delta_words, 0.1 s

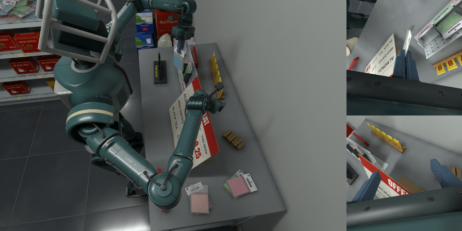R 172 683 560, 43 62 66, 79 10 -60, 98. L 33 668 867, -15 97 -19, 79 24 57, 0. Base. Camera 993, 0 82 57, 100 0 0

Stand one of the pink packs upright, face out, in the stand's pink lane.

R right 39 down 11 near 45 tipnear 5 cw 4 tipleft 6 L left 19 down 20 away 57 tipaway 2 cw 11 tipright 3 close 1
